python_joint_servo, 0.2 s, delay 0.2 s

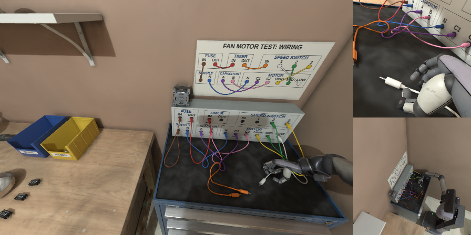R joints 121 63 20 67 -4 -67 -64, 463 -352 987, -32 44 -84, 81 58 0, 9, tips 14 24 91, 14 55 92, 5 37 62, -8 34 56. Torso joints 844. Base. Head 6 38. Camera 137 6 1530, 78 8 -61, 10 -100 0
arm.servo_j([2.117, 1.108, 0.346, 1.166, -0.072, -1.170, -1.112])
arm.gripper.move(0.009)
arm.move_thumb(0.014, 0.024, 0.091)
arm.move_index(0.014, 0.055, 0.092)
arm.move_middle(0.005, 0.037, 0.062)
arm.move_ring(-0.008, 0.034, 0.056)
torso.move(0.844)
base.move(0.000, 0.000, 0.000)
head.move(0.099, 0.661)

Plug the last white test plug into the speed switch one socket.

arm.servo_j([2.027, 1.056, 0.386, 1.166, -0.060, -1.203, -1.198])
arm.move_thumb(0.015, 0.024, 0.091)
arm.move_middle(0.005, 0.036, 0.061)
head.move(0.098, 0.661)
